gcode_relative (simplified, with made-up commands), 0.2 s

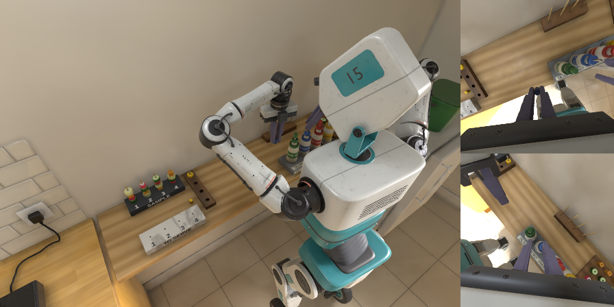R 375 -86 197, 25 28 -93, 75 -67 0, 27. L 368 85 191, 0 0 -100, -14 -99 0, 14. Base. Camera -282 566 921, 65 -28 -71, -43 -90 -4

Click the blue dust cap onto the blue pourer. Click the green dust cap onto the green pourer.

T1 G91 G1 X-7.3 Y-43.5 Z-2.3 A0.1 B0.1 C-7.2 S26.8
T2 G91 G1 X5.6 Y-44.7 Z3.7 A0.0 B0.0 C0.0 S0.2
